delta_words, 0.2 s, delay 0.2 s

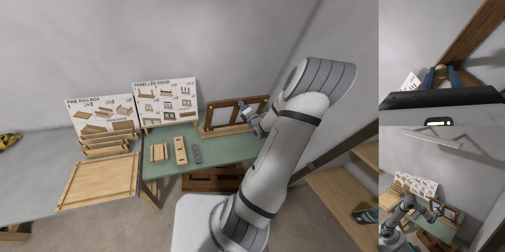R 320 478 628, -20 1 98, 66 74 12, 30. Base. Camera 766, 0 73 68, 100 0 0

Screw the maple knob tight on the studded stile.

R up 1 tipnear 10 tipleft 52 close 9 B500500500
